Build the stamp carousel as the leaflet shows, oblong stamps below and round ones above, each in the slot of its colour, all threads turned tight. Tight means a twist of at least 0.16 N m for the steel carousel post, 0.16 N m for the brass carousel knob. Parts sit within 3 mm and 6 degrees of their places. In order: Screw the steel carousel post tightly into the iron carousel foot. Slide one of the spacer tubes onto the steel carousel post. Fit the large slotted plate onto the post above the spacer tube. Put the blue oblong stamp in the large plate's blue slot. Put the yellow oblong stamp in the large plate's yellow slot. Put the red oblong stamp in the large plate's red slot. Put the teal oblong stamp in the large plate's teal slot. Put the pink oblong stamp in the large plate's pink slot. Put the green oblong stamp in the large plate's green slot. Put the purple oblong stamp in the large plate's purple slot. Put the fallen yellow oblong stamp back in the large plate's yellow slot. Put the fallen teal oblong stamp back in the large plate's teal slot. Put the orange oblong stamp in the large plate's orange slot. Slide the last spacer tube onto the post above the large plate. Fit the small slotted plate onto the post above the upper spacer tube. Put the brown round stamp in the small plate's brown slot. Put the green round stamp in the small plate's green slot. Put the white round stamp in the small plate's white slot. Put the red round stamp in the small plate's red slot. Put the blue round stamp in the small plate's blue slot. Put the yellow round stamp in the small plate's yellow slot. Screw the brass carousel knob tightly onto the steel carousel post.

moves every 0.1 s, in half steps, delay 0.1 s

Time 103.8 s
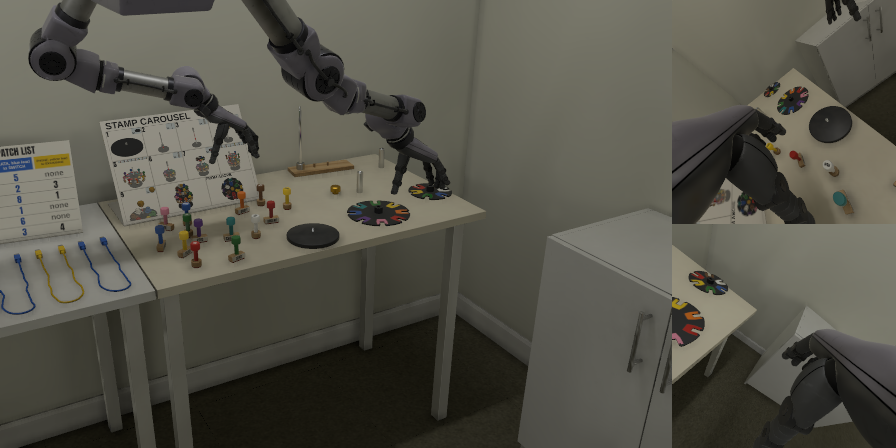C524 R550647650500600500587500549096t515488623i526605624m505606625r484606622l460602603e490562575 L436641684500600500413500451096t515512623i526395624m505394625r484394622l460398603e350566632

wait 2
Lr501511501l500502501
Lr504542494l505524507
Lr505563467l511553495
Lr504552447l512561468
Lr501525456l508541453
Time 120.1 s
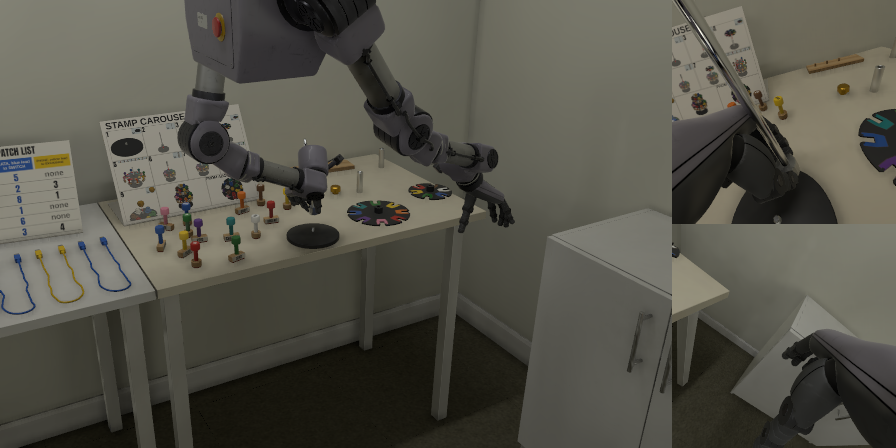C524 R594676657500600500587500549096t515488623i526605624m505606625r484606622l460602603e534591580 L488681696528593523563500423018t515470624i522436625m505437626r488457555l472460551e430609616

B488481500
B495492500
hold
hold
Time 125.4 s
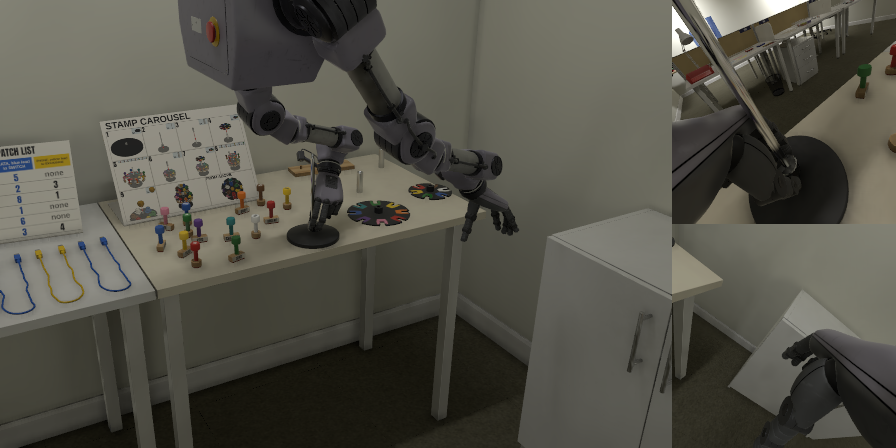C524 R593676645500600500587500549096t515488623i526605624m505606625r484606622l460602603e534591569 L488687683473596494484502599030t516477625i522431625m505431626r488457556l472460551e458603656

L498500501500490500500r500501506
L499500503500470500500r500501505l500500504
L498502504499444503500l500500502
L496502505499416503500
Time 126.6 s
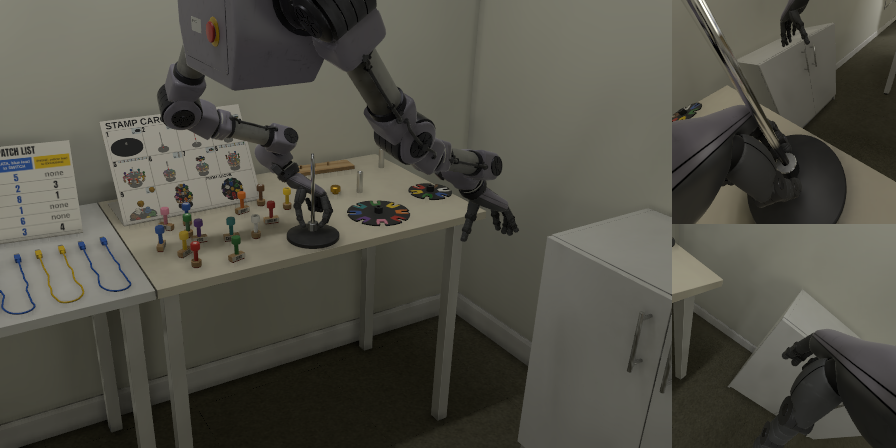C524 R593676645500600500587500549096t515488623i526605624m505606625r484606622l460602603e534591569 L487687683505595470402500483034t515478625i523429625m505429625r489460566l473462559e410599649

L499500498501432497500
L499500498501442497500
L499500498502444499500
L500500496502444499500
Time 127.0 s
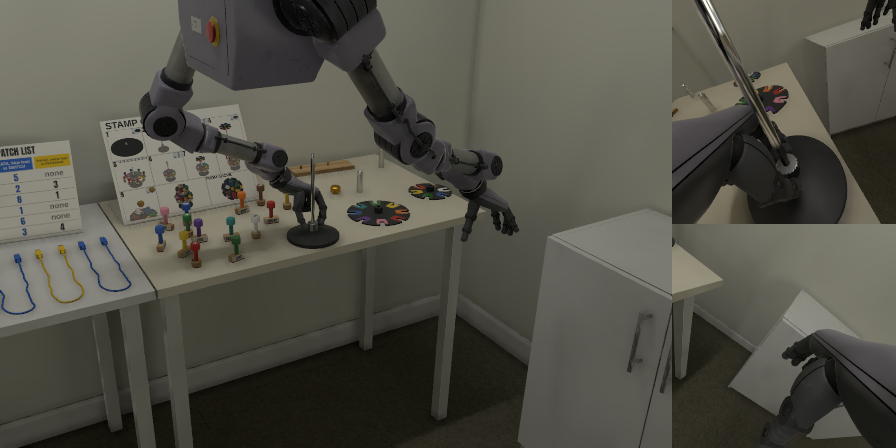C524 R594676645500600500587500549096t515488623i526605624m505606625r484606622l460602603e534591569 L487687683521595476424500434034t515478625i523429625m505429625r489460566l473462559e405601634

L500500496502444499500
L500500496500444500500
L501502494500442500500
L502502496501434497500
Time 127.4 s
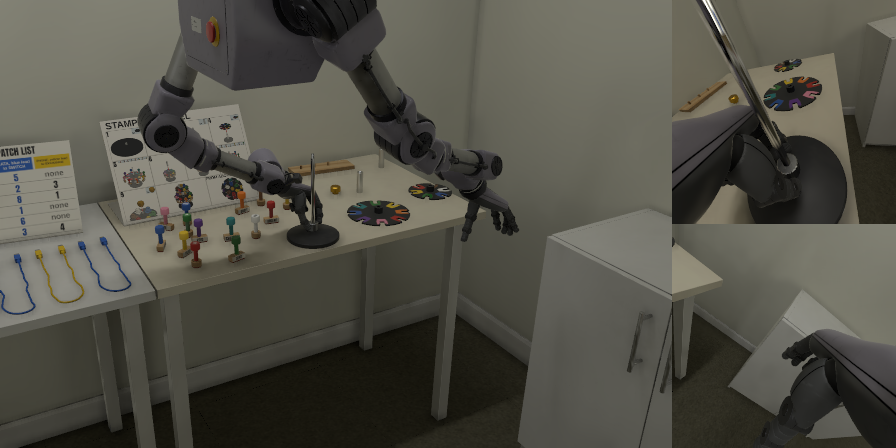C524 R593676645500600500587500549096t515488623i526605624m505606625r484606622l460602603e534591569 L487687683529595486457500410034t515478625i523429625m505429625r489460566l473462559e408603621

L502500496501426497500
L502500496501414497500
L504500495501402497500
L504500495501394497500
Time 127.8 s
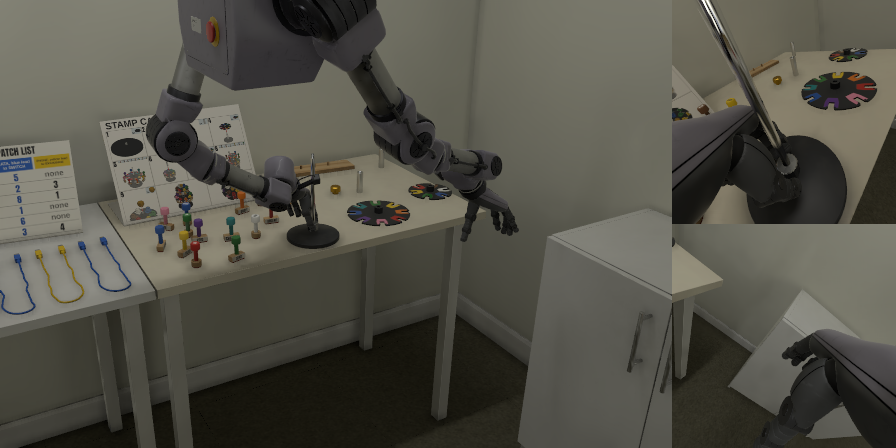C524 R593676645500600500587500549096t515488623i526605624m505606625r484606622l460602603e534591569 L487687683533594500501500400034t515478625i523429625m505429625r489460566l473462559e416606611

L504500495502388499500
L504500495502388499500
L507500496502388499500
L506500498500394500500
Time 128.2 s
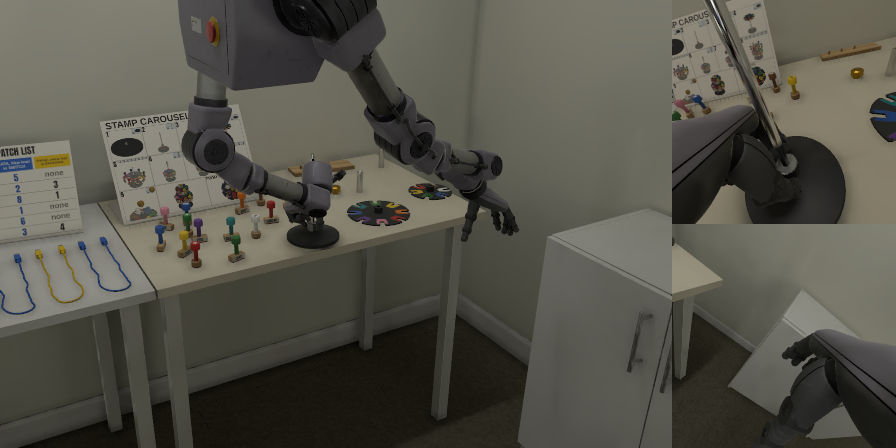C524 R594676645500600500587500549096t515488623i526605624m505606625r484606622l460602603e534591569 L487687683523593527577500436034t515478625i523429625m505429625r489460566l473462559e437611608

L506498498498416501500
L502498499498446501500t500497500i500502500m500502500
L499500498498474501500t500495500i500504500m500505500
L500502500498492501500t499495500i500504500
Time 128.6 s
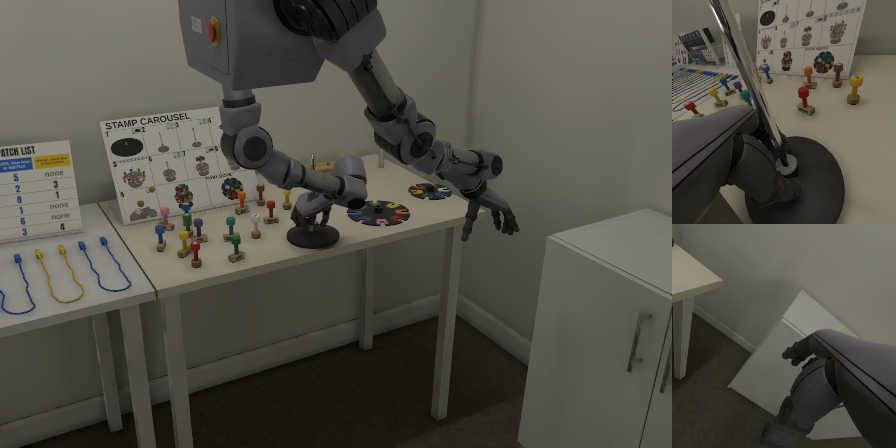C524 R594676645500600500587500549096t515488623i526605624m505606625r484606622l460602603e534591569 L487687683503593536600500492033t516477625i523430625m505429625r489460566l473462559e454611616

Lt499495500i500504500m500505500
Lt499500500i500504500m500505500
L500500500t500501500i500505500m500505500
Li500499500m500505500
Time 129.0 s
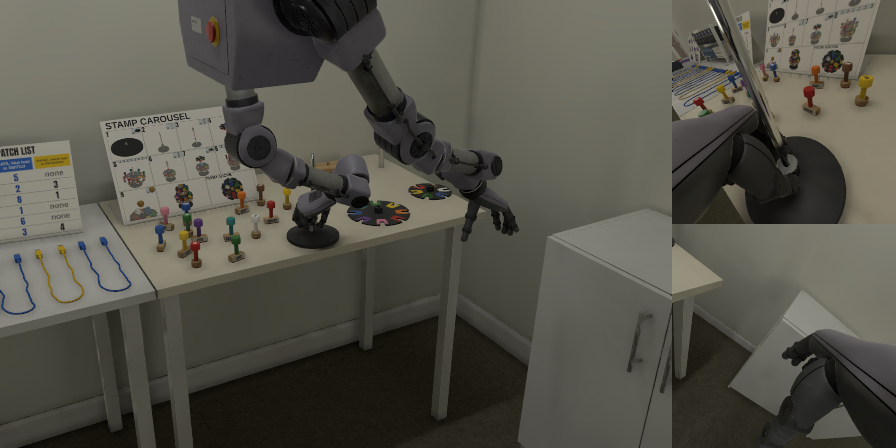C524 R594676645500600500587500549096t515488623i526605624m505606625r484606622l460602603e534591569 L487687683501593536600500496024t515473625i522434625m505435625r489460566l473462559e455611617

Lt501494499i500501500m500500499
Lt501488498i500503499m500501499r500499498l500500498
Lr500500497
Li500505499m500504499l500500497
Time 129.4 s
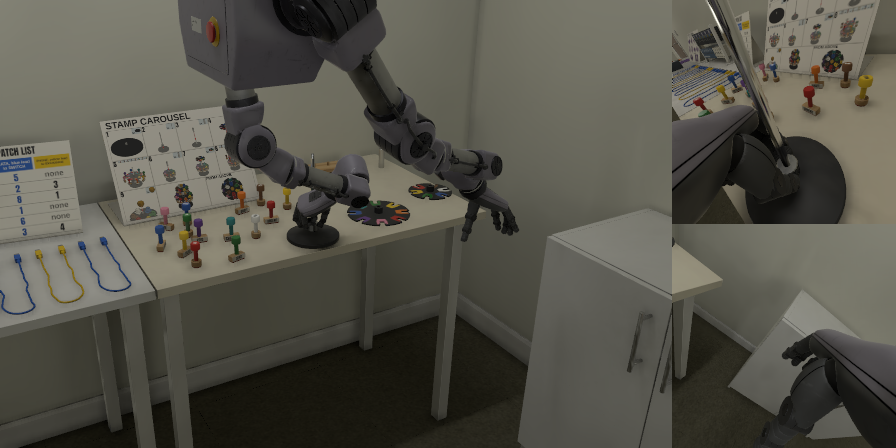C524 R594676645500600500587500549096t515488623i526605624m505606625r484606622l460602603e534591569 L487687683502593536600500496022t515472625i522434626m505436625r489460565l473462558e455611617

Lr500500497
Lr500500497l500500498
Lm500505498l500500498
Lr500500497l500500498
L500500500500508500500t500490497i500505498l500500498
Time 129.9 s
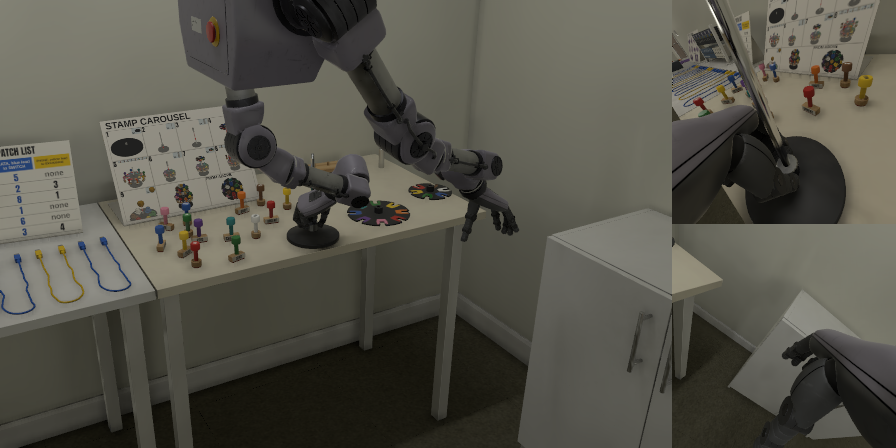C524 R594676645500600500587500549096t515488623i526605624m505606625r484606622l460602603e534591569 L487687683501593536600500496022t515472625i522435626m505436625r489460561l473462555e455611617

L498500501500528500500r500499497l500499498
L496500500500554500500l500499498
L494500502500584500500t501489497i500506499m500506498r500499498l500499498
L493500504502604499500t501488497r500499499
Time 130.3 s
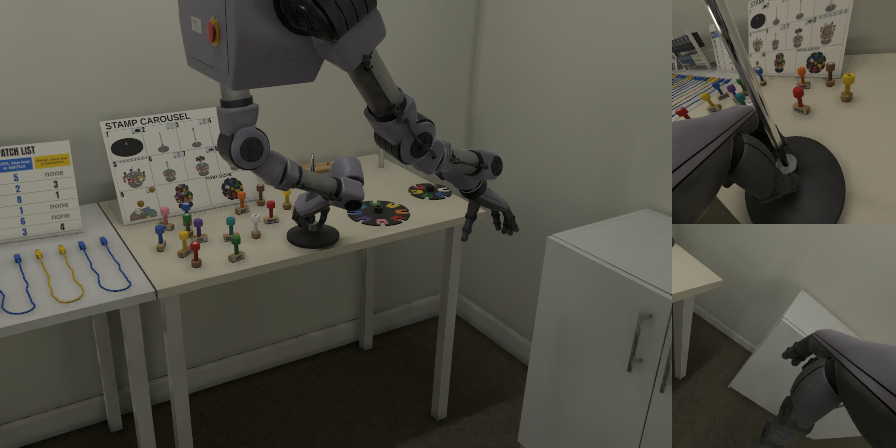C524 R594676645500600500587500549096t515488623i526605624m505606625r484606622l460602603e534591569 L487687683509593534597500475021t515472624i522435625m505436625r488459557l473462553e450612614

L493500504502612499500r500499499l500499499
L494500506502612499500r500498499
L497500507500612500500
L497500507500608500500
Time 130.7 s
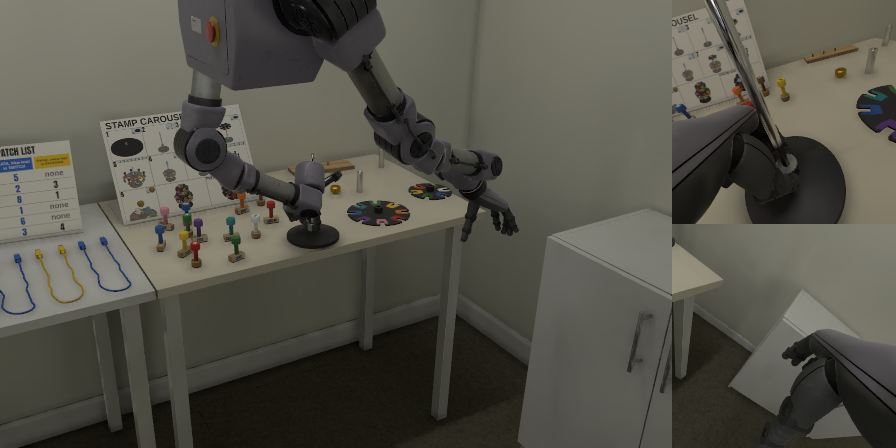C524 R593676645500600500587500549096t515488623i526605624m505606625r484606622l460602603e534591569 L487687683530594519552500415021t515472624i522435625m505436625r488458556l472461551e427609607

L499500506501590497500
L500500504499578498500
L500500504499570498500
L500500504499566498500
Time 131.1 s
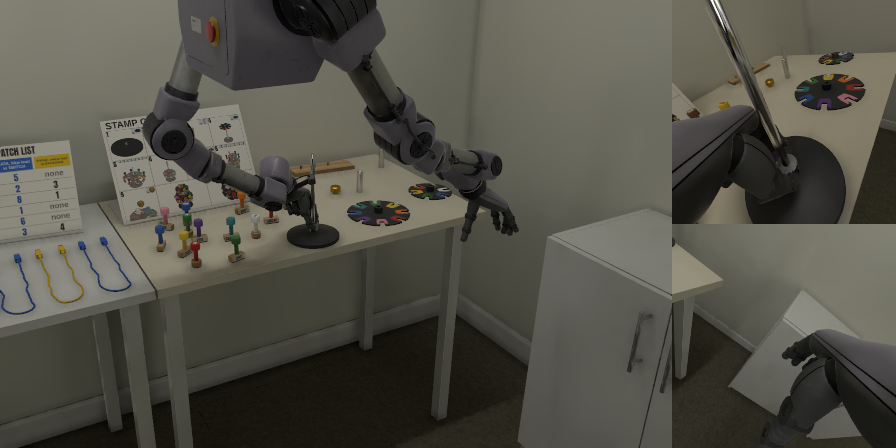C524 R593676645500600500587500549096t515488623i526605624m505606625r484606622l460602603e534591569 L487687683535594495486500401021t515471624i522435626m505436625r488457556l472460551e411605615

L500500504500560500500
L500500504501554502500
L502500503500556500500
L502500503500556500500
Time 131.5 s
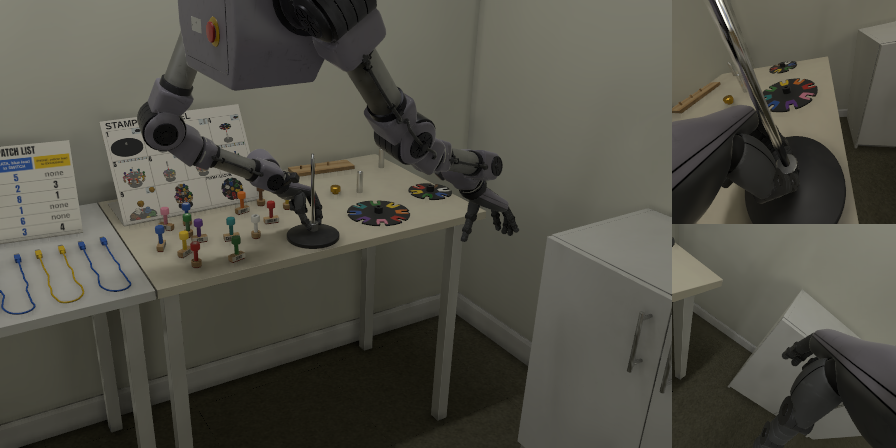C524 R594676645500600500587500549096t515488623i526605624m505606625r484606622l460602603e534591569 L487687683531593482448500414021t515472624i522435626m505437625r488457556l472460551e406602626

L502500503498556501500t499488497l500499499
L504500502498558501500
L504500502498562501500
L504502502499580503500
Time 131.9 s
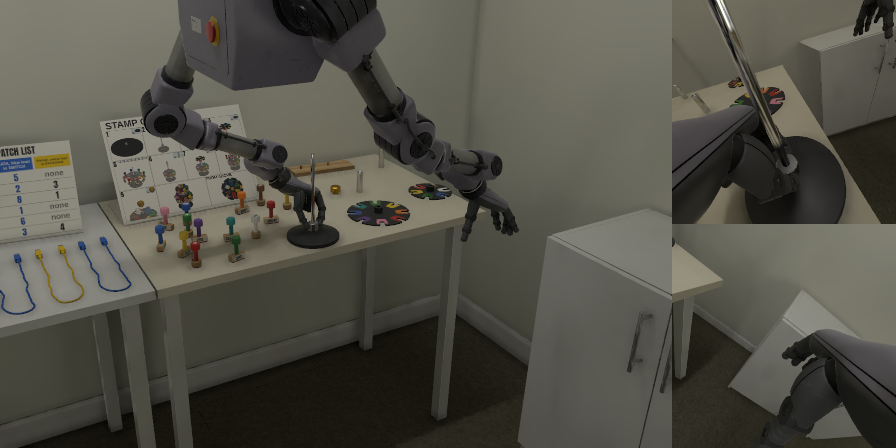C524 R593676645500600500587500549096t515488623i526605624m505606625r484606622l460602603e534591569 L487687683519594470416500446021t515472624i522435625m505437625r488457556l472460551e405599641

L506500501498598501500
L507500500498608501500
L507500500498614501500
L508500497498612501500
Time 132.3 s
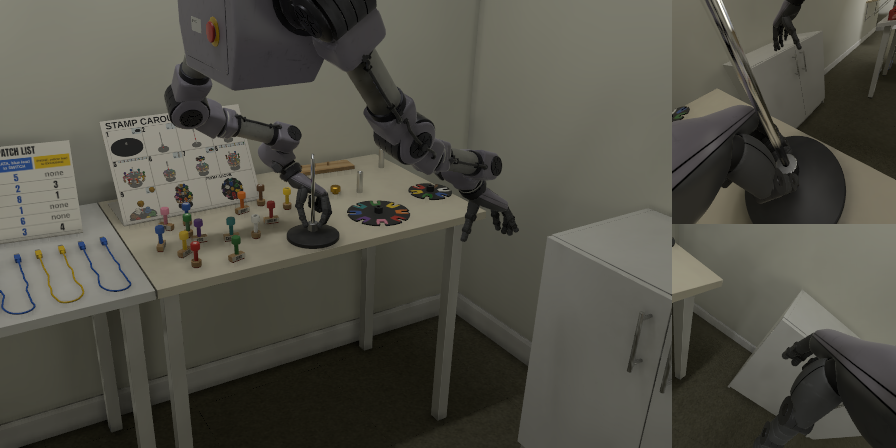C524 R593676645500600500587500549096t515488623i526605624m505606625r484606622l460602603e534591569 L487687683496594465401500510021t515472624i522435625m505437625r488457556l472460550e418600656

L507500496498612501500
L506500494499614503500
L506500494500610504500
L504498495500590504500
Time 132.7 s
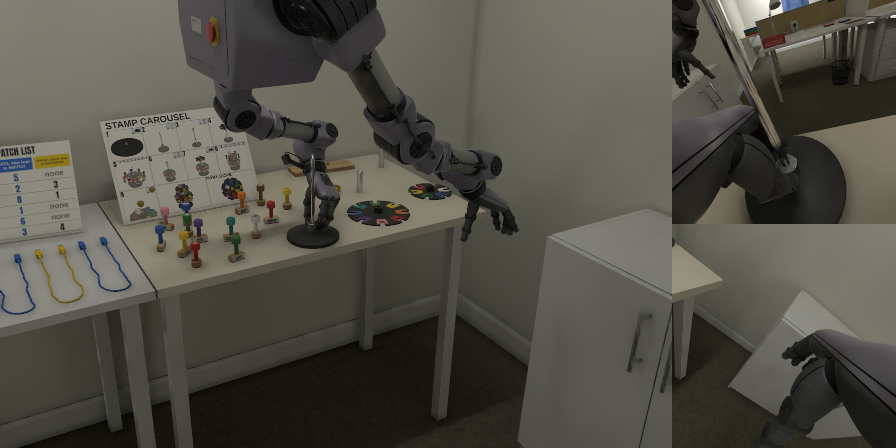C524 R593676645500600500587500549096t515488623i526605624m505606625r484606622l460602603e534591569 L488687683473594479439500579021t515472624i522435625m505437625r488457556l472460550e447603660

L502498496499562506500t499492498i500504499m500504499
L502498496499536503500t500498500i500501500m500501500
Lt500501500i500499500m500499500
hold
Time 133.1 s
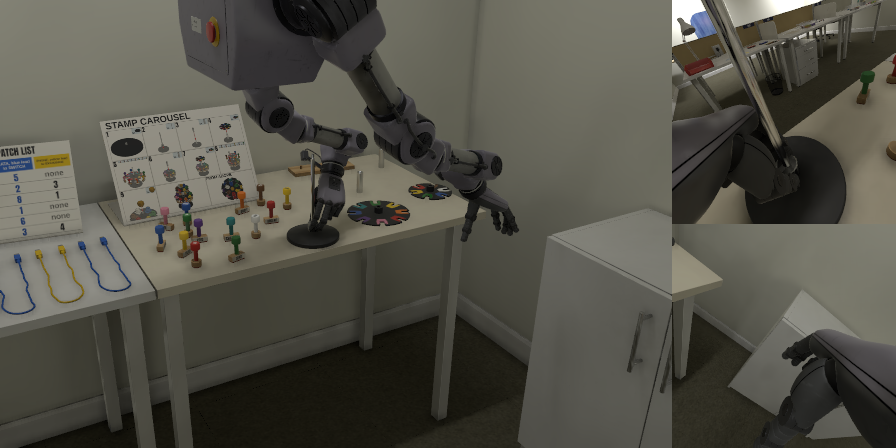C524 R594676645500600500587500549096t515488623i526605624m505606625r484606622l460602603e534591569 L488687683466594494483500599022t515473625i522435626m505436625r488457556l472460550e463602657

Lt500500499i500499500m500499500
Lt500500499i500499500m500499500
Lt500503500i500496500m500496500
Lt500505500i500495500m500494500r500502503l500501503
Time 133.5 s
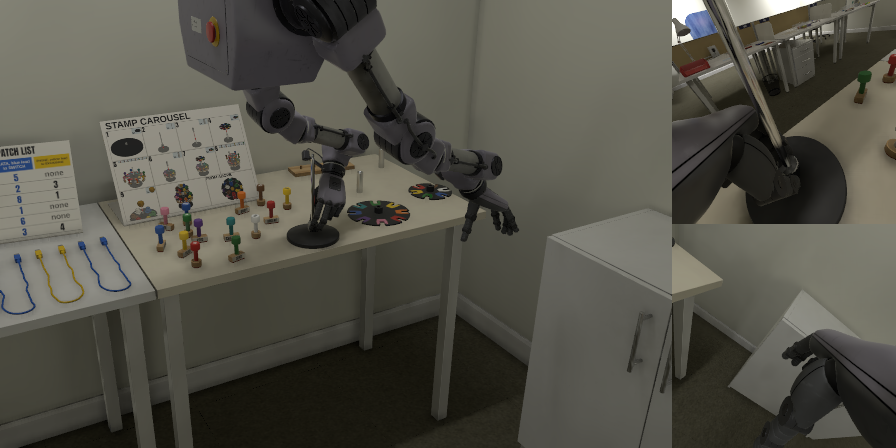C524 R593676645500600500587500549096t515488623i526605624m505606625r484606622l460602603e534591569 L488687683465594494484500599025t515474624i522433626m505435625r488457556l472460550e463602656

Lr500501505l500501504
Lt500501500r500501505l500501505
L498500501501494502500r500501506l500501505
L498500501501474502500r500501505l500501504
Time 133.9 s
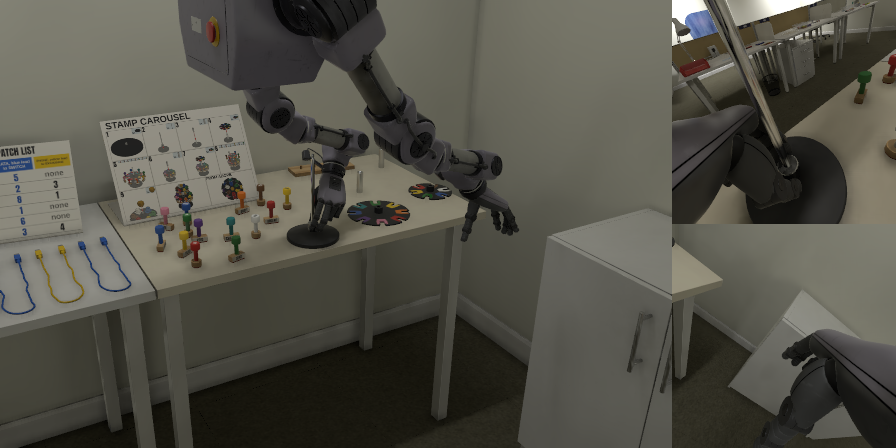C524 R594676645500600500587500549096t515488623i526605624m505606625r484606622l460602603e534591569 L488687683465593494483500599034t515478624i523429626m505429625r488458560l473461555e463602656

L498500504500450500500r500501504l500501503
L495502508500422500500r500501503l500501502
L494502506499400498500
L493500504499392498500
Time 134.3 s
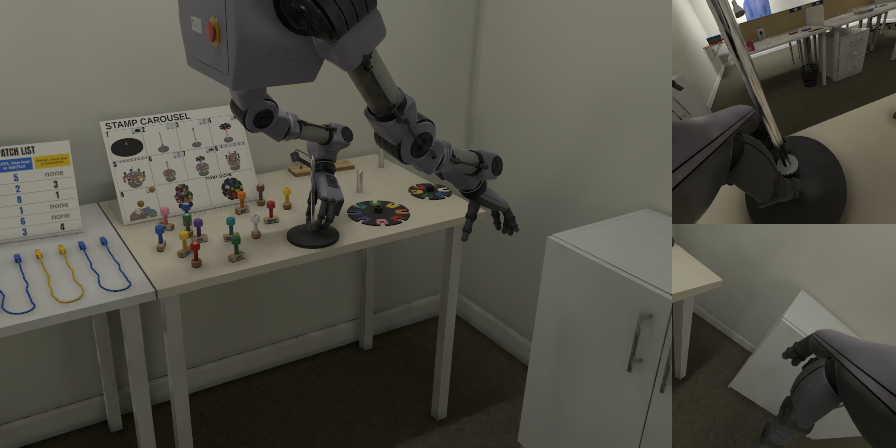C524 R594676645500600500587500549096t515488623i526605624m505606625r484606622l460602603e534591569 L488687683468593483451499587034t515477624i523429626m505429625r489459565l473462558e453603659

L492500503499388498500l500500501
L494500502501388497500
L493500500501386497500
L492500498501390497500
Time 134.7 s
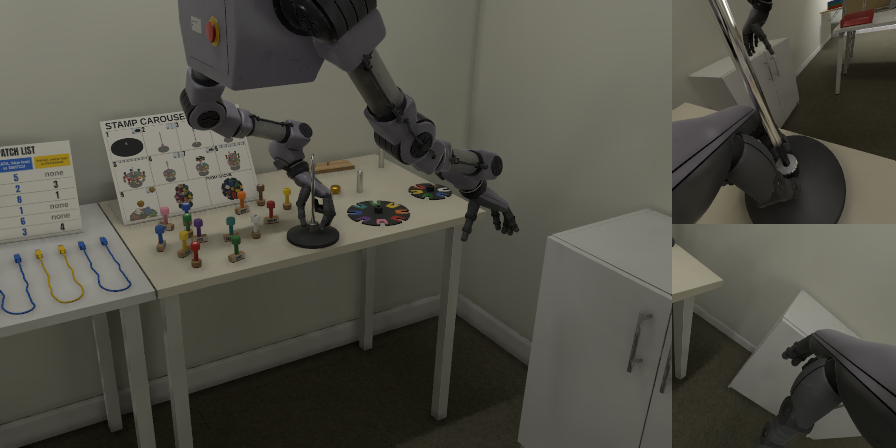C524 R593676645500600500587500549096t515488623i526605624m505606625r484606622l460602603e534591569 L487687683493593465401499515033t515477624i523429626m505429625r489460566l473462560e424601657

L493500497501394497500
L495500496501412497500
L498498497501432497500
L500498500502442499500
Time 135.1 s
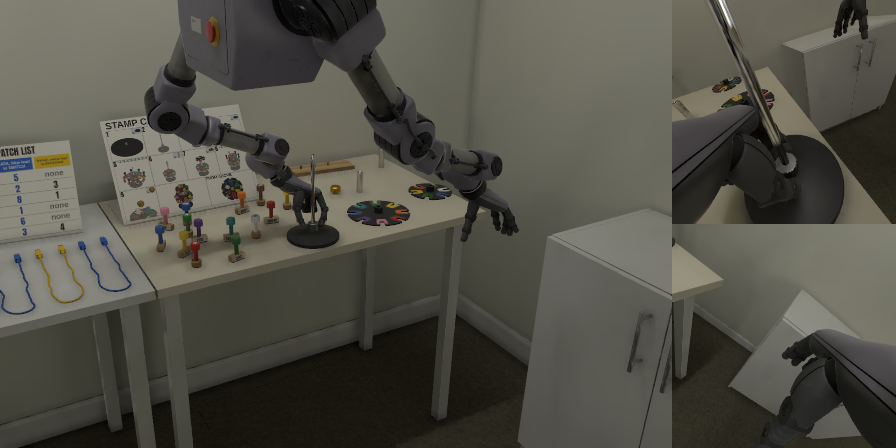C524 R593676645500600500587500549096t515488623i526605624m505606625r484606622l460602603e534591569 L487687683518593469414499448033t515477624i523429626m505429625r489460566l473462560e406599644

L499500498502444499500
L500500496502444499500
L498500497503444501500
L500500496503444501500
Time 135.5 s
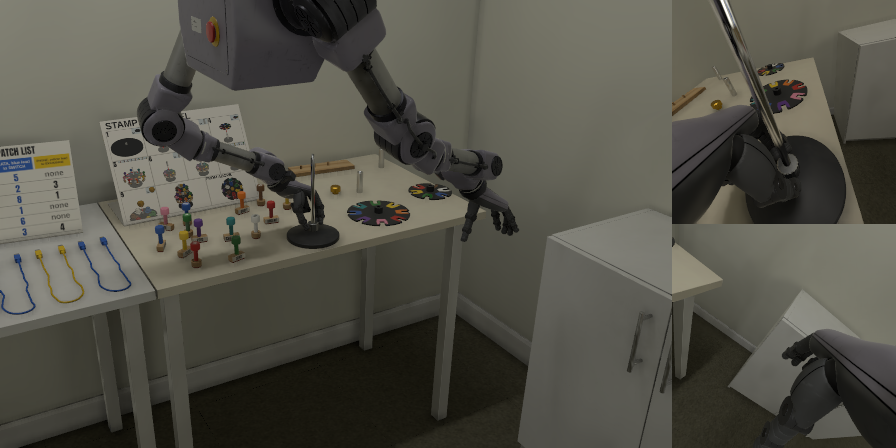C524 R593676645500600500587500549096t515488623i526605624m505606625r484606622l460602603e534591569 L487687683529593479443499418033t515477624i523429626m505429625r489460566l473462560e405602629

L501502494502444499500
L501502494502438499500
L501500494502432499500
L503500493502426499500
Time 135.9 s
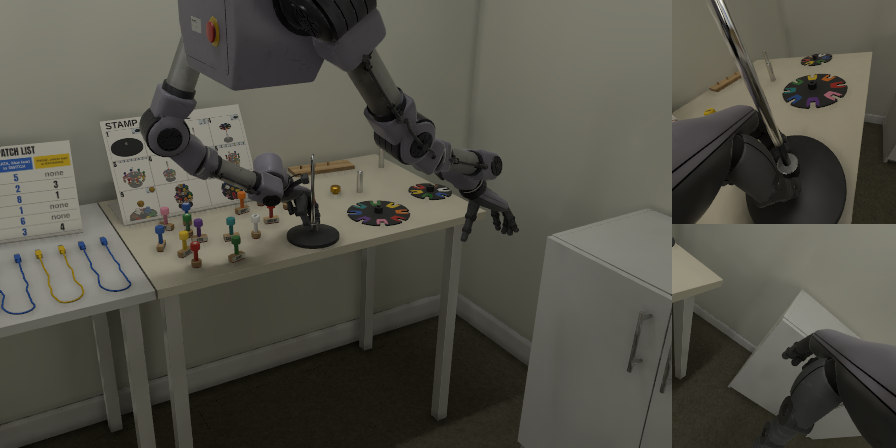C524 R593676645500600500587500549096t515488623i526605624m505606625r484606622l460602603e534591569 L487687683535594494483499401033t515477624i523429626m505429625r489460566l473462560e410604617

L504500495502414499500
L502500496500398500500
L504498495500392500500
L507498496500388500500
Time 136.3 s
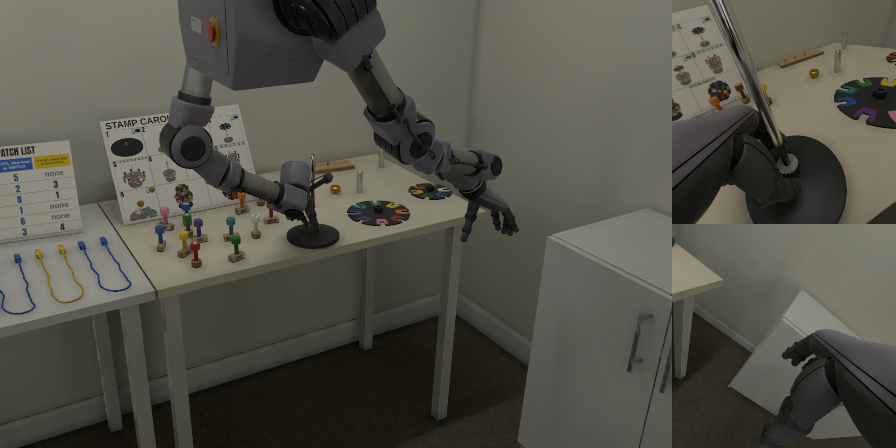C524 R593676645500600500587500549096t515488623i526605624m505606625r484606622l460602603e534591569 L487687683532593517548500412033t515477624i523429626m505429625r489460566l473462560e422608608

L508500497500388500500
L508500497499390503500
L506500498499408503500
L504500500498432501500t500499500i500503500m500501500
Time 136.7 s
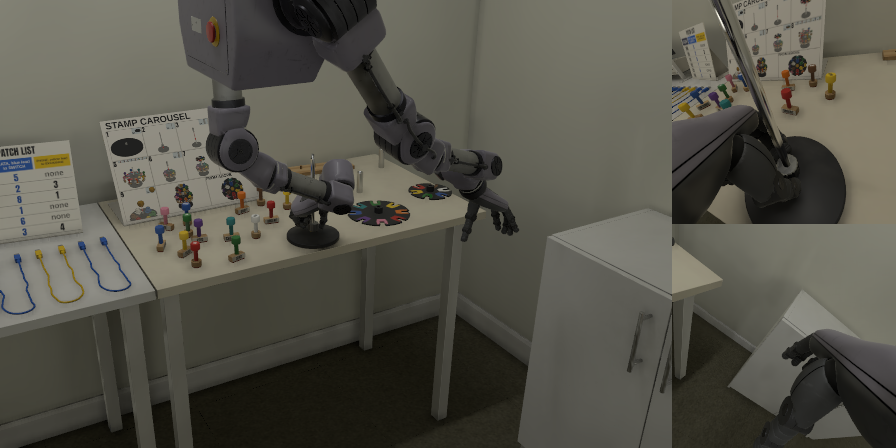C524 R594676645500600500587500549096t515488623i526605624m505606625r484606622l460602603e534591569 L487687683510593535596500473033t515477624i523429626m505429625r489460566l473462560e446612611

L500500500498462501500t500495500i499506500m500505500
L500500500i499506500
Lt500495500i499507500m500505500
Lt500496500i499507500m500505500
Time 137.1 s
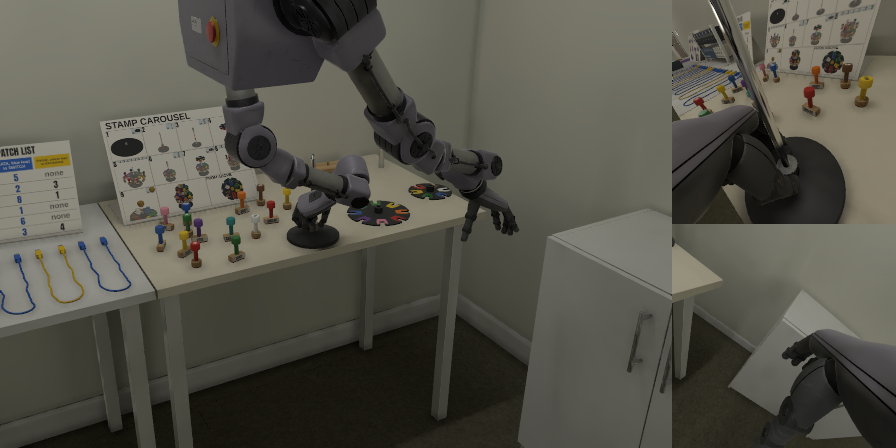C524 R594676645500600500587500549096t515488623i526605624m505606625r484606622l460602603e534591569 L487687683501593537600500496026t515474624i522434626m505433625r489460566l473462560e455611617

Lt500501500i500502499m500505500
Lm500505500
Lt500495499i500506498m500501499
Lt500490498i499508499m500502499r500500498l500500498
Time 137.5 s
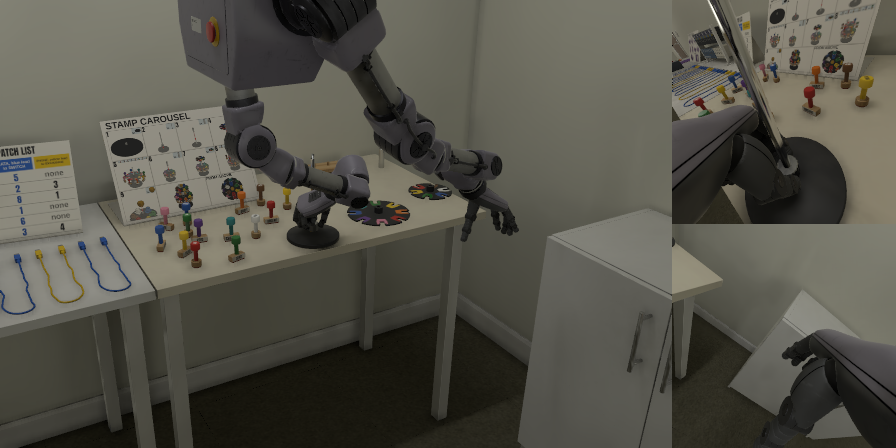C524 R593676645500600500587500549096t515488623i526605624m505606625r484606622l460602603e534591569 L487687683501593536600500496023t515475625i522436625m505437626r489460566l473462560e455611617

Lt500489498r500500497
Lm500503499l500500497
Lr500500497
Lt501491498r500500497l500500498
Li499508498l500500498
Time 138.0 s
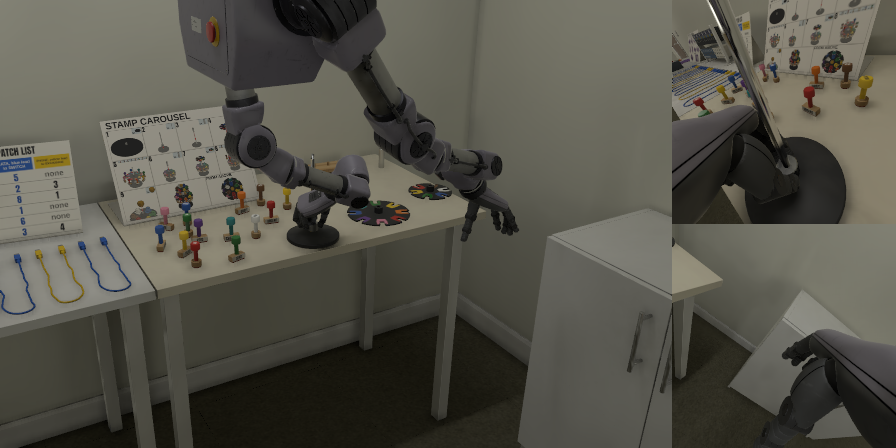C524 R593676645500600500587500549096t515488623i526605624m505606625r484606622l460602603e534591569 L487687683501593536600500496021t515473625i522437626m505437625r489460563l473462557e455611617

Lr500500497l500500498
L502500499500502500500
L500500500500520500500r500499497l500499498
L498502501500544500500
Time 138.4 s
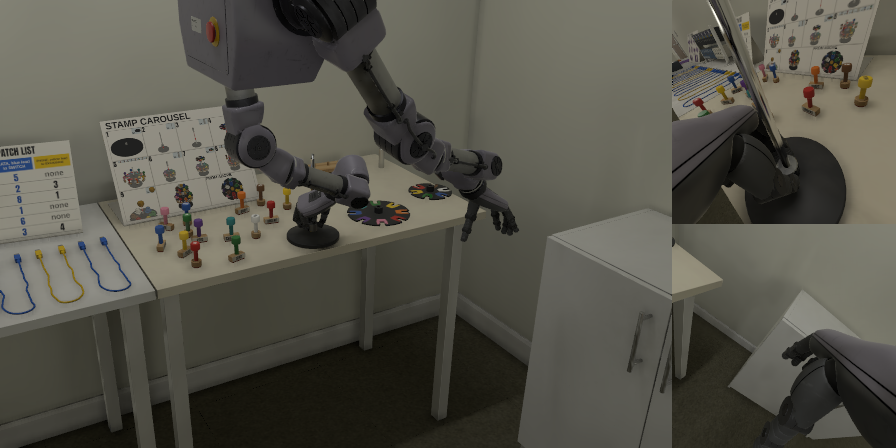C524 R593676645500600500587500549096t515488623i526605624m505606625r484606622l460602603e534591569 L487687683502593536600500494021t515473625i522436627m505437625r489460559l473462555e455611617

L496502500500574500500t501490497m500504498r500499498l500499498
L495502503499598498500t501489497i499509497r500499498l500499498
L495500503500610500500t502488497i499510497m500505498
L496500505500614500500r500499499
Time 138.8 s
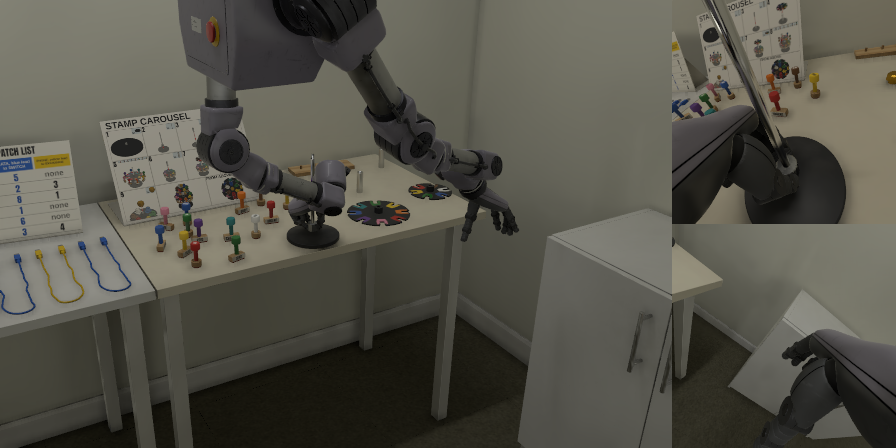C524 R593676645500600500587500549096t515488623i526605624m505606625r484606622l460602603e534591569 L487687683521594528580500441021t515473624i522437626m505437625r488458557l472461552e442611609

L497500507500614500500i499509497r500499499l500499499
L499500506501610497500
L499500506501598497500
L500500504499582498500
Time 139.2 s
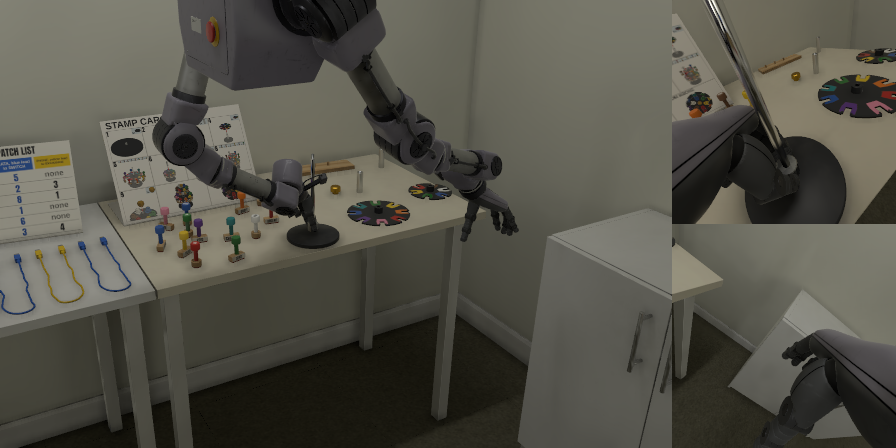C524 R593676645500600500587500549096t515488623i526605624m505606625r484606622l460602603e534591569 L487687683535594504512500401021t515473624i522437626m505437625r488457555l472460551e418607610

L500500504500572500500
L499500503500568500500
L501500502500560500500
L501500502500556500500
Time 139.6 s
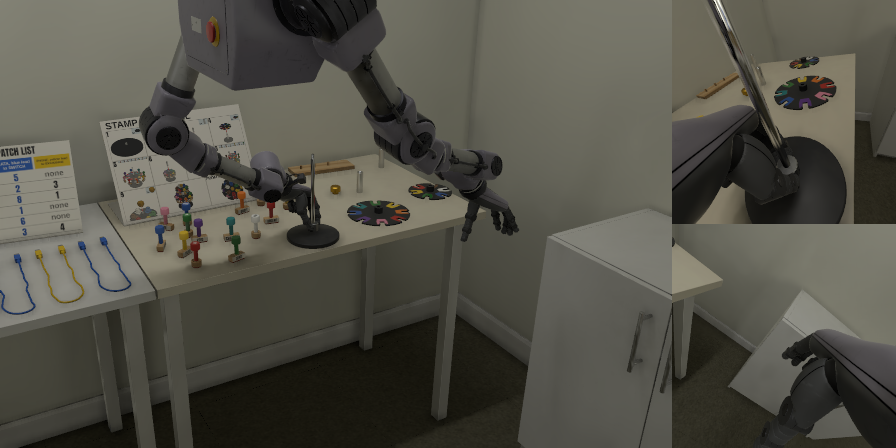C524 R594676645500600500587500549096t515488623i526605624m505606625r484606622l460602603e534591569 L487687683533593486461500408021t516473624i522437626m505437625r488457555l472460551e409604619

L501500502500554500500
L501500502498556501500
L503500501498558501500
L503500501498556501500
